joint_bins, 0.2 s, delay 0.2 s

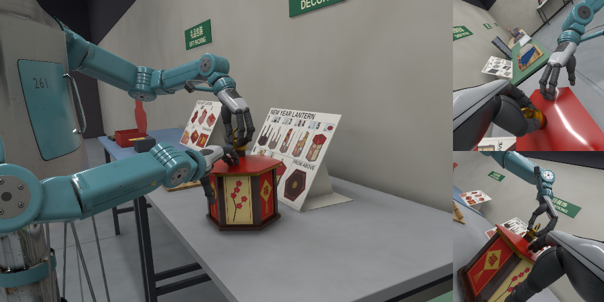R joints 20 11 -45 89 53 -22 -31, 455 86 148, 33 53 -78, 47 62 63, 96, tips 15 -12 123, 20 101 125, 4 106 125. L joints 54 44 -53 95 73 -64 -16, 502 180 226, 0 1 -100, -57 82 1, 18, tips 17 -30 124, 21 -62 125, 4 -64 125. Torso joints 458. Base. Camera 451 -769 385, 2 98 -19, 100 -4 -7

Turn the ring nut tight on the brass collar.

128 128 128 128 128 128 128 229 128 128 128 128 128 128 128 128 128 147 102 121 76 146 80 40 10 128 128 128 128 128 128 128 128 128 128 128 128 128
